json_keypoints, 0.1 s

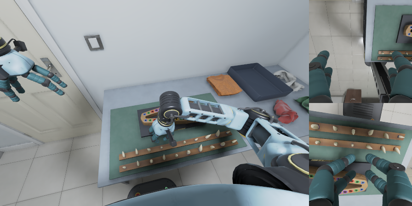R 321 -82 205, -2 11 -99, -13 99 12, 18, tips 19 -17 131, 19 17 131, -19 17 131, -19 -17 131. L 468 301 430, 0 0 -100, 0 -100 0, 112, tips 19 66 131, 19 -66 131, -19 -66 131, -19 66 131. Base. Head -12 52. Camera 127 -15 710, 60 -13 -79, -21 -98 0
{"right": {"points": [323.7, -95.4, 324.1, 323.6, -100.4, 202.7, 318.8, -63.1, 207.1], "thumb": [18.6, -16.9, 131.1], "index": [18.6, 17.1, 131.3], "middle": [-18.6, 17.1, 131.3], "ring": [-18.6, -17.2, 131.3]}, "left": {"points": [468.7, 301.3, 550.0, 468.5, 235.6, 429.9, 468.5, 367.3, 430.1], "thumb": [18.6, 66.1, 131.0], "index": [18.6, -66.1, 131.0], "middle": [-18.6, -66.1, 131.0], "ring": [-18.6, 66.1, 131.0]}, "base": [0.0, 0.0, 0.000], "head": [-0.210, 0.907]}

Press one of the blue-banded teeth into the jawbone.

{"right": {"points": [327.8, -93.2, 327.3, 335.2, -110.6, 207.3, 334.2, -72.8, 207.8], "thumb": [18.6, -16.4, 131.1], "index": [18.6, 16.6, 131.2], "middle": [-18.6, 16.6, 131.2], "ring": [-18.6, -16.6, 131.2]}, "left": {"points": [468.5, 301.4, 549.9, 468.4, 235.6, 429.8, 468.4, 367.3, 430.0]}, "base": [-0.1, 0.0, 0.000]}
